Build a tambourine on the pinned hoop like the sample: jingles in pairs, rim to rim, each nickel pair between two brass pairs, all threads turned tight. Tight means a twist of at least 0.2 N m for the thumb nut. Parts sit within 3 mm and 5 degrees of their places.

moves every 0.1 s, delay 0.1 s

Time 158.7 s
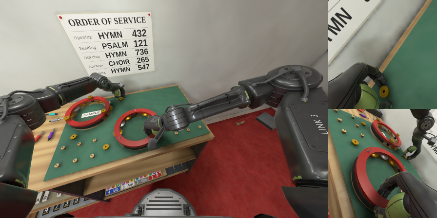C546 R487613320501600504420498559021t515529624i523565625m506565625r490543556l478542551e579538311 L427618395500600500487500401038t515479624i524427625m506426625r490460566l479461560e400553300 E500546

hold
Lt500489500i500509500m500511500
Lt500499499m500502499
Lt500495498i499503499m500503498l500500499
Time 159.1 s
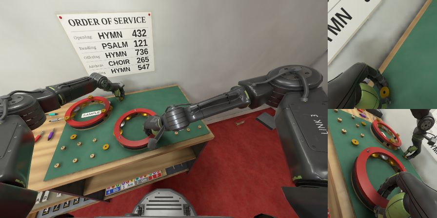C546 R487613320501600504420498559021t515529624i523565625m506565625r490543556l478542551e579538311 L427618395500600500487500401020t515472625i524437626m507436627r490460566l479461560e400553300 E500546

Lt500490497i499505498m499505497r500500497l500500497
Lt501487497i499505498l501500497
Lt501490497r500500497
L501496499t500492498i500503499m500504499r500500497l501499497
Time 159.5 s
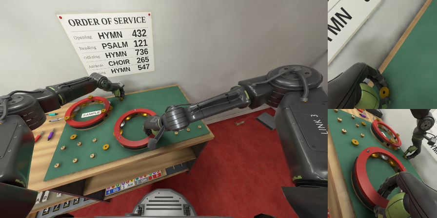C546 R487613320501600504420498559021t515529624i523565625m506565625r490543556l478542551e579538311 L427618395500600500487500401019t515471624i524438625m506436625r490460563l479461557e400553300 E500546

L501491499
L502484497501496500500r500500497l500500498
L504477494501488500500i499503499r500500497l500500498e498482499
L508471492500480500500e502475501
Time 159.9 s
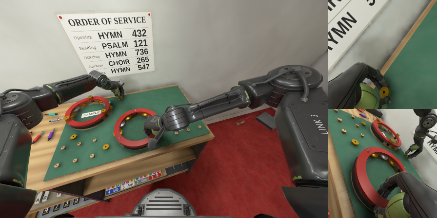C546 R487613320501600504420498559021t515529624i523565625m506565625r490543556l478542551e579538311 L427614395500600500492500400019t515471624i524438625m506436626r490460560l479460554e399551300 E500546

L511468489500473501500
L515470484500469501500t500491498i499504499m500506498r499499498l500499498
L519477479500468500500t500490497i499505499m500506497
L522485475500468500500t500489497r500499499
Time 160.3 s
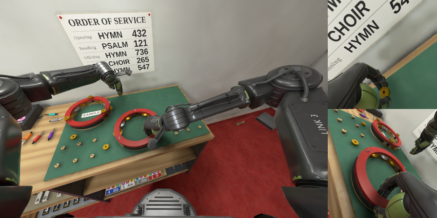C546 R487613320501600504420498559021t515529624i523565625m506565625r490543556l478542551e579538311 L432601389500600501533501406019t515471624i524438625m506436626r490459557l479459552e400541300 E500546

L524491472500468500500r500498499l500499499e520487510
L525496472500469501500
L526498471499469501500
L526499471499468500500
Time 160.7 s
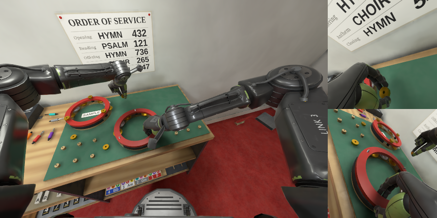C546 R487613320501600504420498559021t515529624i523565625m506565625r490543556l478542551e578538311 L442599378499600501573501431019t515471624i523438625m506436625r490458556l478458551e407535303 E500546

L526500471499468500500
L525502472499469500500e528502511
L523504474499472500500e528502510
L519504478499476500500e524499507
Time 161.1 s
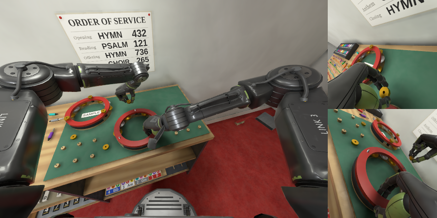C546 R487613320501600504420498559021t515529624i523565625m506565625r490543556l478542551e578538311 L452599366499600501596501472019t515471624i523438625m506436625r490457556l478458551e418535309 E500546

L515503483499481500500e520495504
L509500489499488500500e515495503
L504500494t500491498i500504499e506499501
Lt500493498i500503499m500504499e503500501
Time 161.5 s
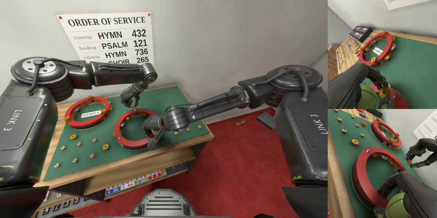C546 R487613320501600504420498559021t515529624i523565625m506565625r490543556l478542551e578538311 L457600360499600500600501496019t515471624i524438625m506436625r490457556l478458551e427534311 E500546

hold
hold
hold
hold
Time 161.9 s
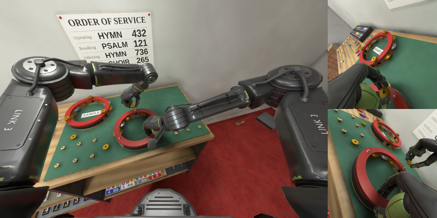C546 R487613320501600504420498559021t515529624i523565625m506565625r490543556l478542551e578538311 L458601360499600499600501496019t515471624i524438625m506436625r490457556l478458551e427534311 E500546

L500499499
hold
L499499499
hold
L500499499
L501500499
L503505501
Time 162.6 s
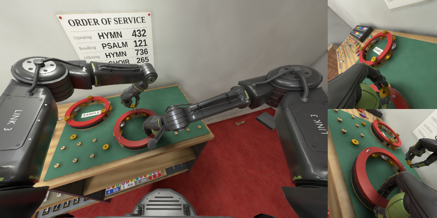C546 R487613320501600504420498559021t515529624i523565625m506565625r490543556l478542551e578538311 L457601360499600499600501496019t515471624i524438625m506436625r490457556l478458551e427534311 E500546

L504510502
L503508501
L501504500
L500502500
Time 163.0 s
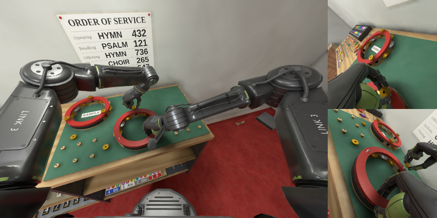C546 R487613320501600504420498559021t515529624i523565625m506565625r490543556l478542551e578538311 L459604361499600499600501496019t515471624i524438625m506436625r490457556l478458551e429536312 E500546

L500503499
L500503499
L500503499
L500503499
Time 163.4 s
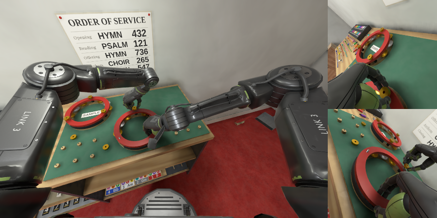C546 R487613320501600504420498559021t515529624i523565625m506565625r490543556l478542551e578538311 L459606361499600499600501496019t515471624i524438625m506436625r490457556l478458551e429537312 E500546

L500503498
hold
L500499499
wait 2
L500499499501506499500t501492498m500506497
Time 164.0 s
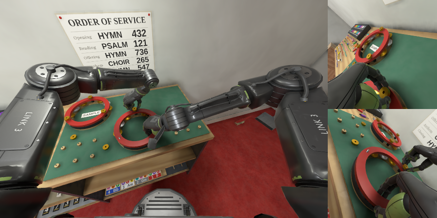C546 R487613320501600504420498559021t515529624i523565625m506565625r490543556l478542551e578538311 L459607361499600499600501496019t515471624i524439625m506436625r490457556l478458551e429538312 E500546

L500500499500514499500t501491498i499503499
Rm500490495 L500500499500530500500e481490493
L500499499500545500500m500505498
L500499499500551499500e464488485
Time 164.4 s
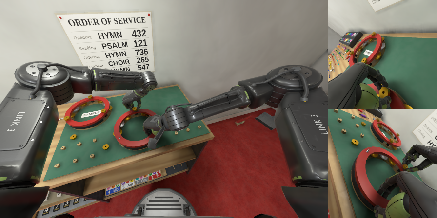C546 R487613320501600504420498559021t515529624i523565625m506565625r490543556l478542551e578538311 L459607361500600500596500471018t516471624i524439625m506437625r490457556l478458551e424536311 E500546

L499500500499552499500t499489497i499504499
L499500500499553500500t499487497m500506498
L499500499500552499500t499486496i499505499e460499477
L499500499500551499500m500506498
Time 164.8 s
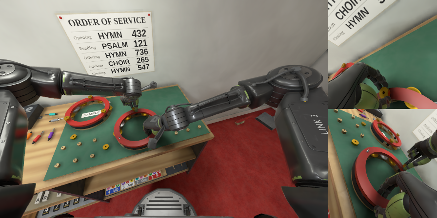C546 R487613320501600504420498559021t515529624i523565625m507564624r490543556l478542551e578538311 L459607361499600499546499411018t516471624i523439625m506437624r490457556l478458551e407532303 E500546

L499500500499550499500e470503479
L499501500499542499500e481499485
L499501500500534499500
L499501500500530499500
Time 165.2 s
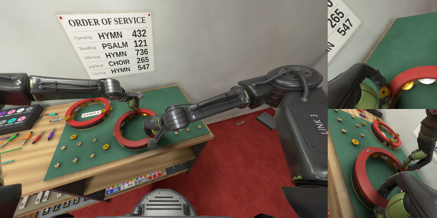C546 R487613320501600504420498559021t515528624i523565625m507564624r490543556l478542551e579538311 L459607361500600499475499403018t516471624i523439625m506437625r490457556l478458551e395532294 E500546

L499501501499529499500
L499501501499529500500e494518499
L499501501500529500500e493530500
L499501501499529500500e496535502
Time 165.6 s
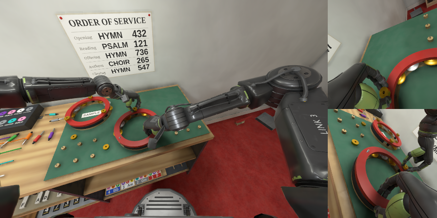C546 R487613321501600504420498559021t515529624i523565625m507564624r490543556l478542551e578538311 L459607361499600499434499425018t516471624i523439625m506437625r490457556l478458551e391536292 E500546

Rt501517495m499490496 L499501501499534499500e502541507
Re500498500 L499501501499539499500t497486496e511540512
L499501501499543499500
L500501500498548500500
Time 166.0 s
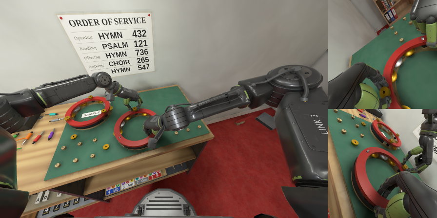C546 R487613321501600504420498559021t515529624i523565625m506564625r490543556l478542551e578538311 L459607361499600500406499467018t517471624i523439625m506437625r490457556l478458551e392552295 E500546

L500501500498552500500
L501501500498553499500e554503530
L501500500499545499500
L502499499499524499500t496488497i499506498
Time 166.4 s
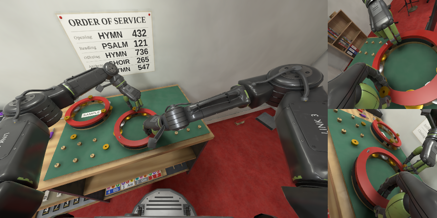C546 R487613321501600504420498559021t515529624i523565625m506564625r490543556l478542551e578538311 L459607361499600500409499542018t517470624i524438626m506437625r490457556l478458551e410556307 E500546

hold
L501500499
hold
hold
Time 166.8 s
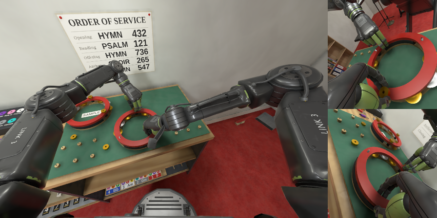C546 R487613320501600504420498559021t515529624i523565625m506564625r490543556l478542551e578538311 L459607361500600500420500560018t515470624i524438625m506436625r490457556l478458551e416556309 E500546

L502499499500497501500t498492498i500504499m500505499
L502497499500492500500t500499500i500501500m500501500e493497498
L501498499500475500500t500502500i500498500m500498500
L501499499500457500500t500503500i499496500m500496500e457497479
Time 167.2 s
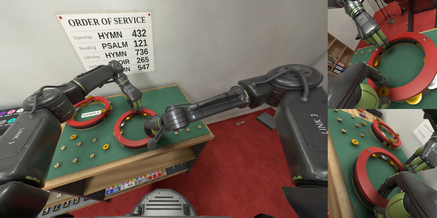C546 R487613320501600504420498559021t515529624i523565625m506564625r490543556l478542551e578538311 L459607361499600500417499556019t515471624i524438626m507435626r490457556l478458551e414555309 E500546

L500499499500449500500t500507500i500491500m500494500r500501501l500501501
L501498498499449499500t500506500i499492499m500494499r500503503
L502497499500451499500m500497500r500502506l501502505e468489475
L502498499500453500500t500501500i500499500l501501503e479473481
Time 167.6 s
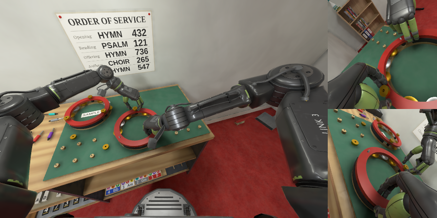C546 R487612320501600504420498559021t515529624i523565625m506564625r490543556l478542551e579537311 L459607361499600500400499490033t515477624i524429625m507429625r490459557l478459552e396553298 E500546

L502498499500459499500m500501500r500500503l501502503e490463489
L501499499500466499500r500500502l500501504e498465494
L501498499500469499500r500500502
L501500498500469500500r500500502l500499503
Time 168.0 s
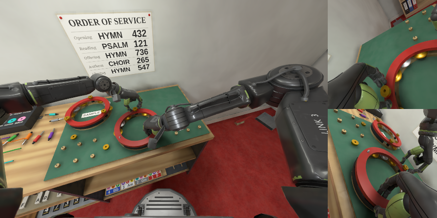C546 R487613320501600504420498559021t515529624i523565625m506564625r490543556l478542551e578538311 L459607361500600499425500434035t515478624i524428625m507428625r490460563l479461556e390540292 E500546

L501498499500469500500r500500502
L501498500500469500500r500500502
L501499500500467501500
L501498500501462501500
